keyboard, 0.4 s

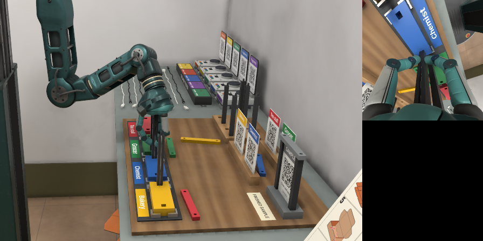R -49 540 1219, 0 100 1, -62 -1 79, 12, tips 0 -14 152, 11 6 151, -13 8 152. Base. Camera 633, 2 36 93, 100 -5 0

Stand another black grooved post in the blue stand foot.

> r14 l1 z2 thumb 1 -15 6 index 16 9 10 middle -20 11 11
